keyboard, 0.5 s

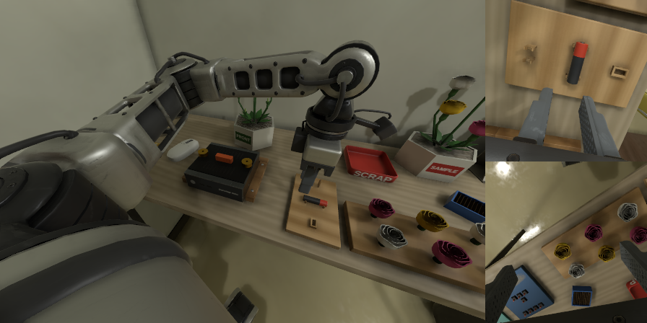R 346 97 41, 0 100 0, -77 0 64, 110. L 134 253 236, -1 100 1, -36 0 -93, 30. Base. Head 40 40. Camera 1120, 0 64 76, 100 0 0

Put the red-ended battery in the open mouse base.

L> d24 f12 s14
